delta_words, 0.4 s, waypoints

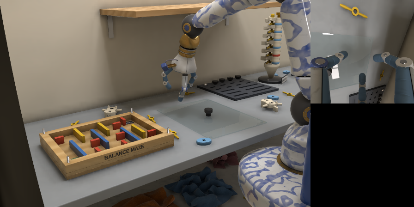R 75 346 1185, -18 95 26, -9 -28 96, 64, tips 0 -48 146, 32 18 139, -30 18 137. Base. Camera 433, -1 32 95, 100 3 0

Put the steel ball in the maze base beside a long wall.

R right 59 down 1 away 84 tipaway 11 ccw 19 tipright 2 close 29t500520486i488493493m511493496 B500500500
